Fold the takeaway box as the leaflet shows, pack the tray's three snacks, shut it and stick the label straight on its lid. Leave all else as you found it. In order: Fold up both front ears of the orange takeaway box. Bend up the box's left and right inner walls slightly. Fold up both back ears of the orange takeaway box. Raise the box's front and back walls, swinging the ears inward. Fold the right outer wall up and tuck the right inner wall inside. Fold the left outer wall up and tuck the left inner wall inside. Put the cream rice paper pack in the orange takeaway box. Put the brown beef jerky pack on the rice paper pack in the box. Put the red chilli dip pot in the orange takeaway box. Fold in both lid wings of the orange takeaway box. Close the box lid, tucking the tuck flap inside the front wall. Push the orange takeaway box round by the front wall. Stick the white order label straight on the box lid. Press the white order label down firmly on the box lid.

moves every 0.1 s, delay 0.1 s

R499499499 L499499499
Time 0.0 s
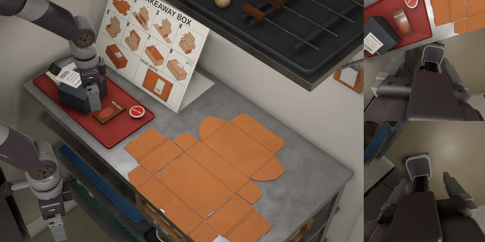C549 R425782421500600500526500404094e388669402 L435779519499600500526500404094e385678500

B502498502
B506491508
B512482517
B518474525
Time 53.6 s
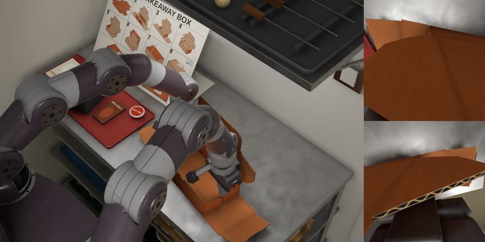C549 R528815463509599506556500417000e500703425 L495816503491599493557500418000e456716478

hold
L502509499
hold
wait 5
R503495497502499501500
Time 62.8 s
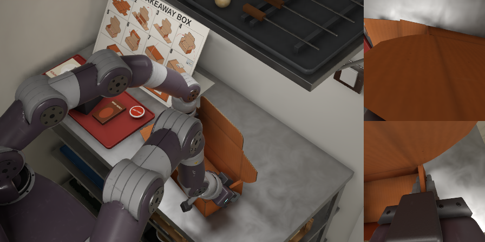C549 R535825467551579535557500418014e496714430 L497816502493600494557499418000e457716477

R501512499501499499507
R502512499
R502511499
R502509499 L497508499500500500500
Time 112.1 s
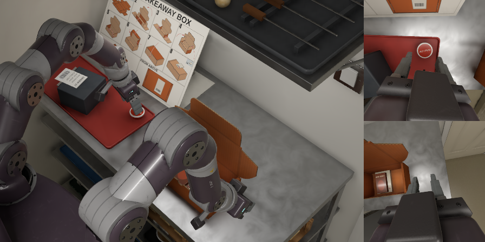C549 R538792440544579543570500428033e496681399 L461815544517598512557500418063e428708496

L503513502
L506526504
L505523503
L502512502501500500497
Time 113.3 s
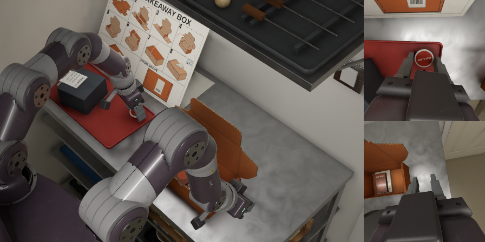C549 R538792440544579543570500428033e496681399 L463826546517598512557500418054e430717499

L500502499
L500501500
hold
hold
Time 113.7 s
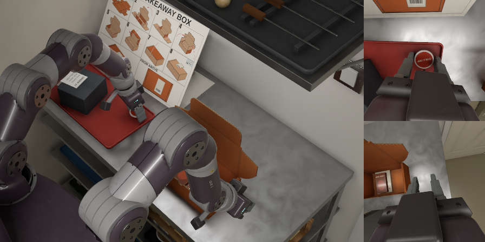C549 R538792440544579543570500428033e496681399 L463827546517598512557500418054e430718499

L500499499500500500497
hold
L499499499501500500497
L499499499501500500497
L500498498500500500497
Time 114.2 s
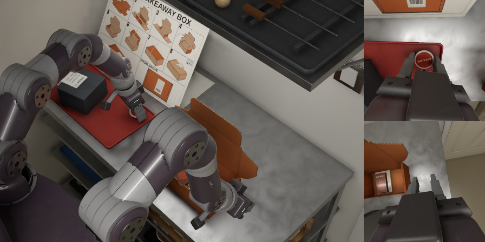C549 R538792440544579543570500428033e496681399 L463827546517598512557500418049e430718499

L500498499500500500497
hold
L499499499500500500497
hold
L500499499500500500497
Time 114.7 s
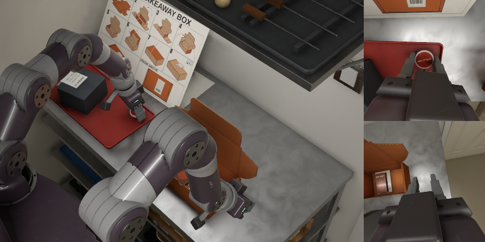C549 R538792440544579543570500428033e496681399 L463826546517598512557500418047e430718499

L500499499
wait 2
L496477496
L493457492
L498452484
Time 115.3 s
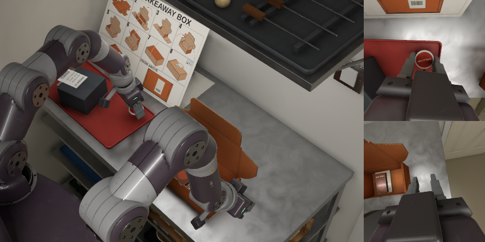C549 R538792441544579543570500428033e496681399 L462818545517598512557500418047e429710496

L507460476
L519475467
L528490461
L531497459
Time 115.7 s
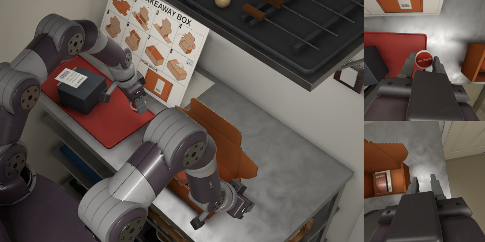C549 R538792440544579543570500428033e496681399 L469806531517598513557501418047e432698487

L532499458
L531499458
L531498458
L532498458499501499500
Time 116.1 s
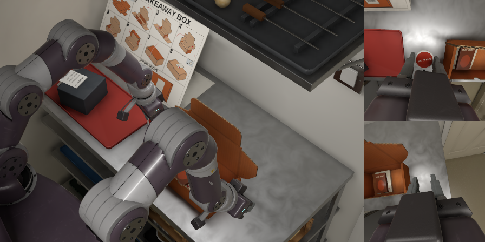C549 R538792440544579543570500428033e496681399 L483806513516598513558501418047e440696477

L532499458
L533499459
L534499460
L535499461
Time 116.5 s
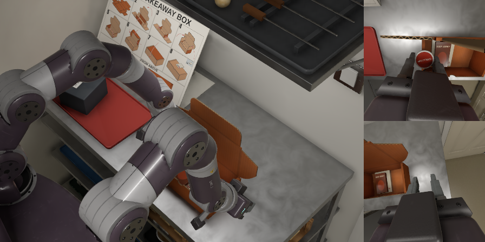C549 R538792440544579543570500428033e496681399 L497806496516598512557501418047e449696467

L536499462
L537499463
L537499465
L531500472
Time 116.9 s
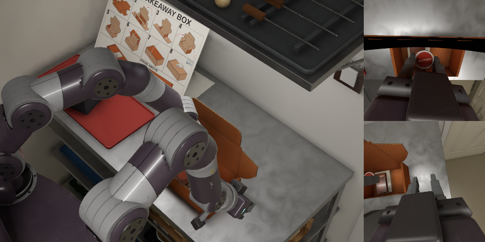C549 R538792440544579543570500428033e496681399 L513806480516598513557501418047e457701457

L523500479
L513499486
L506499493
L502499497
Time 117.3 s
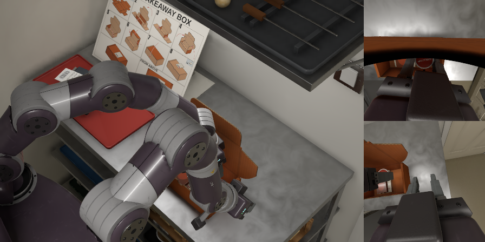C549 R539792440544579543570500428033e496681399 L520806473516598512557501418047e461703453

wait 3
L499499500
hold
L499500501
L498500501
